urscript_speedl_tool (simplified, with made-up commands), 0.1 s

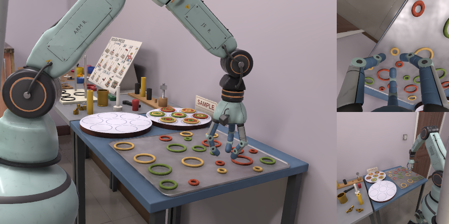R 184 349 894, 0 100 0, -62 0 78, 37, tips 0 -27 147, 23 13 147, -23 13 147. Base. Camera 419, 1 26 96, 100 -5 0

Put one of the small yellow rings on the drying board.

speedl(in_tool([0.013, 0.009, 0.036, 0.00, 0.00, 0.00]), a=5)
rq_move(188)
set_thumb([0.000, 0.000, 0.000])
set_index([0.000, 0.000, 0.000])
set_middle([0.000, 0.000, 0.000])
set_base([0.000, 0.000, 0.00])
